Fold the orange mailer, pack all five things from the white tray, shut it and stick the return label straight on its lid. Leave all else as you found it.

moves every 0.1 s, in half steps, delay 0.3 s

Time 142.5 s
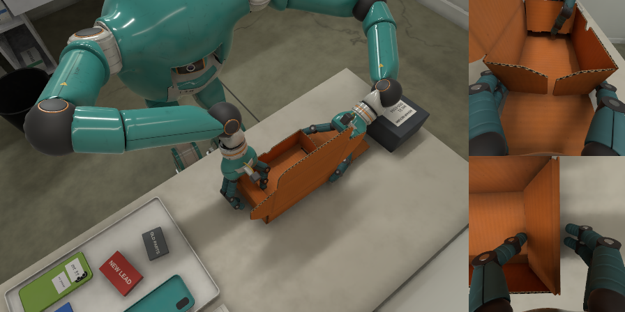C559 R497691336520594472418500442062t500457645i512537646m488536646e419610331 L541692360427548451444500583126t500582641i512427646m488432646e586655463

Rt500505501
Rt500507501
Rt500509501
Rt500509500
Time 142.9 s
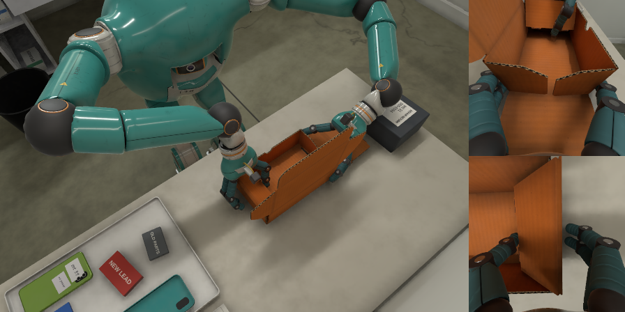C559 R497691336520594472418500442068t500452645i512536647m488536647e419610331 L541692360427548451444500583126t500582641i512427646m488432646e586655463

Rt500510500
Rt500510500
Rt500509500
Rt500509499
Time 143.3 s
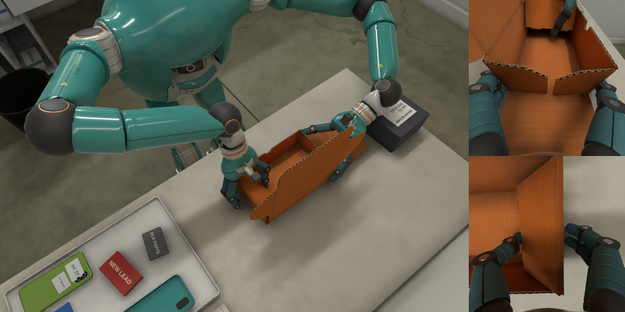C559 R498691336520594472418500442062t500457646i512536647m488536647e419610331 L541692360427548451444500583126t500582641i512427646m488432646e586655463

hold
Rt500507499
hold
hold
